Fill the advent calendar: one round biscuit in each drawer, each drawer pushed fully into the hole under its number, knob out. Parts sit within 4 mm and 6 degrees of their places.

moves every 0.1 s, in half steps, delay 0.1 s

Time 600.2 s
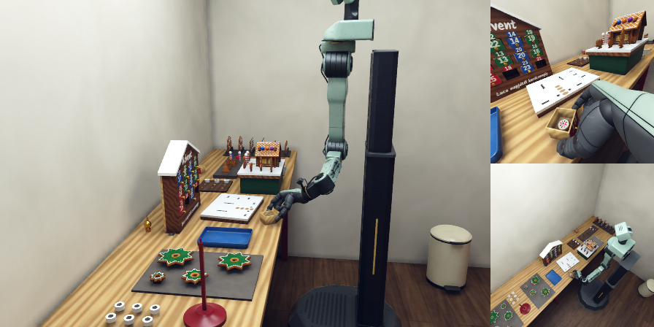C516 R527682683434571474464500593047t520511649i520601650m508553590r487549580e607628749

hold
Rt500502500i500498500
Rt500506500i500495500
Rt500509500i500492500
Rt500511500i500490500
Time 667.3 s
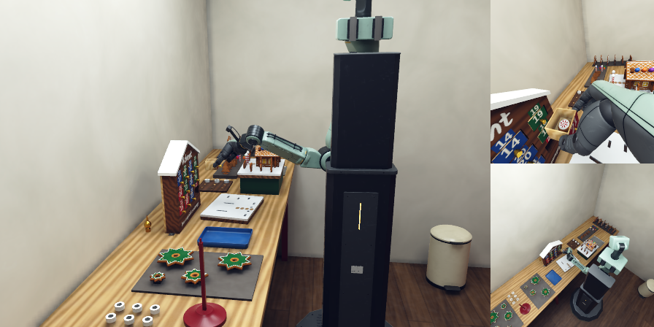C516 R465633722429570502503500600034t520519649i519590650m508554576r486551567e589625695

R503582495500502500500
R505586495
R505580495
R505566495
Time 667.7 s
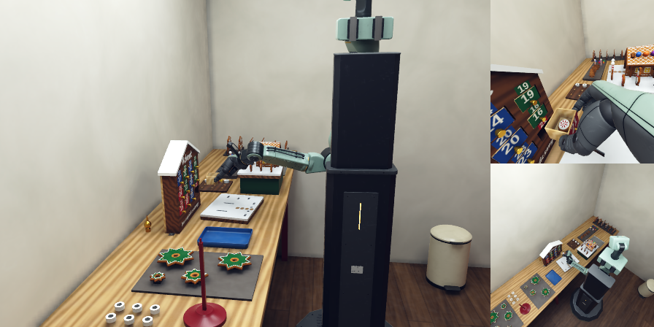C516 R466651720429570503504500600034t520519649i519590650m508554576r486551567e593626695

R499548498
R490532500
R476514504
R466502506
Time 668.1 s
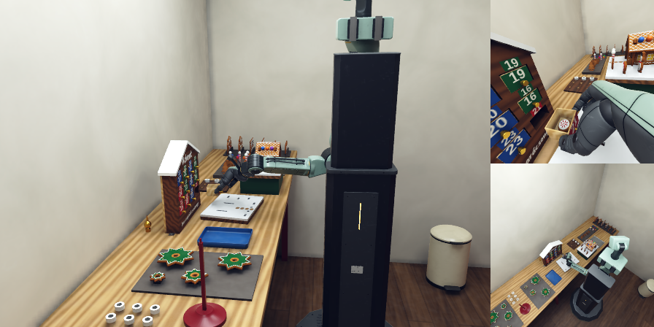C516 R465663720429570503504500600034t520519649i519590650m508554576r486551567e593626695

R472500505
R483500504
R494498501
hold
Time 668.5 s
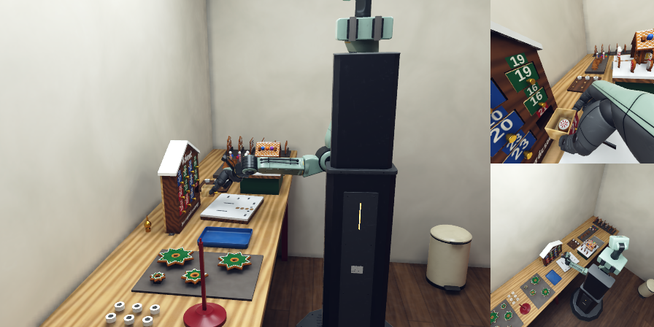C516 R459664721429570503504500600034t520519649i519590650m508554576r486551567e587624695

hold
hold
R509500498
R517500496
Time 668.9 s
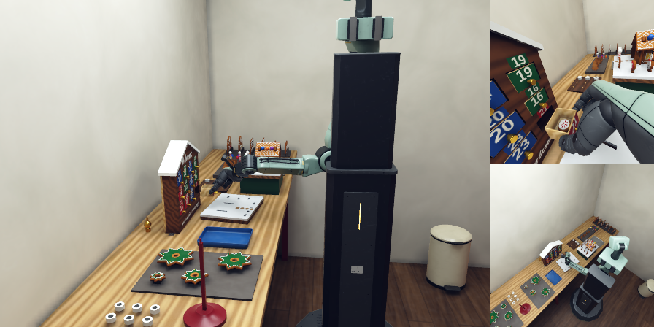C516 R459664721429570503504500600034t520519649i519590650m508554576r486551567e587624695

R523500497
R521498497502500499500
R508496494511500490500
R496496491521500482500
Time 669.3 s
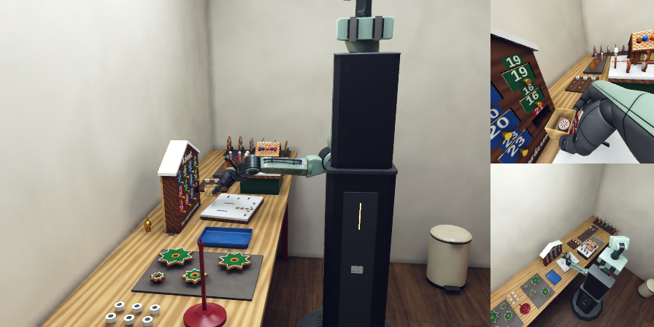C516 R463663720429571504504499600034t520519649i519590650m508554576r486551567e591626695

R490496489524500479500
R492496490521500482500
R499498498505500497500
R508502508485500513500
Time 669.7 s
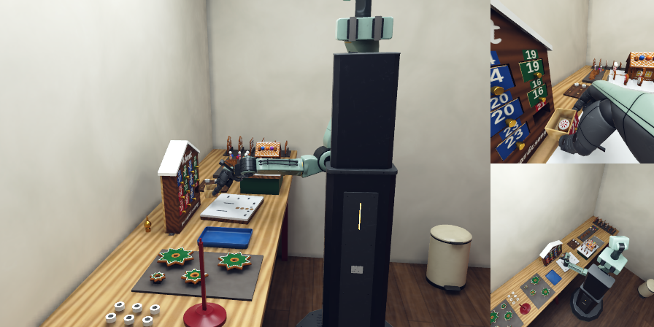C516 R462663718439578516503483598034t520519649i519590650m508554576r486551567e585624693

R511504513476500521500
R510504511476500521500
R505502505485500513500
hold
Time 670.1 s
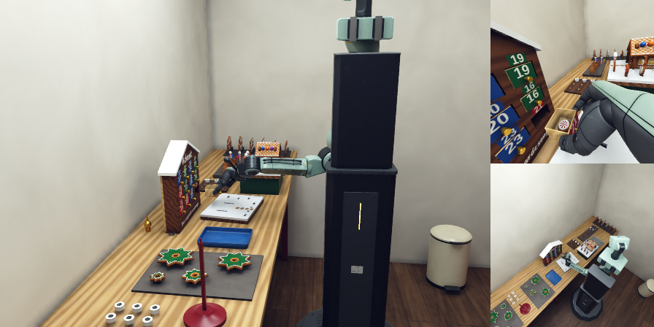C516 R464663720430572505504497600034t520519649i519590650m508554576r486551567e591625695

hold
hold
hold
hold
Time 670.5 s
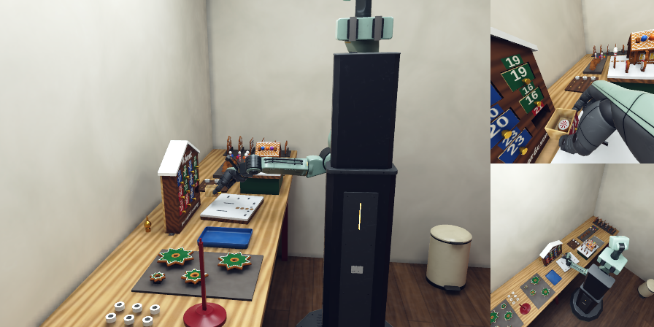C516 R463663720429570503504500600034t520519649i519590650m508554576r486551567e592626695

R502500500
hold
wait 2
R495502503
R488502505
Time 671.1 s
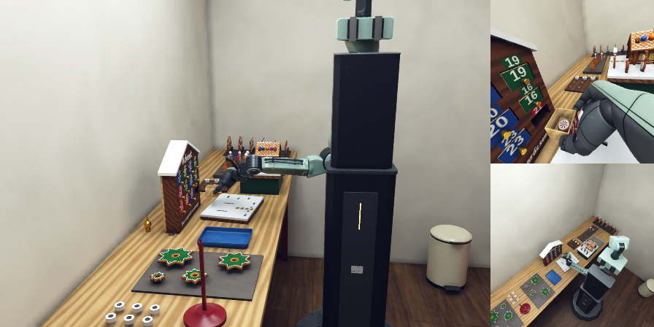C516 R464664720429570503504500600034t520519649i519590650m508554576r486551567e592626695

R482500508
R477502509
R480502507
R486500505
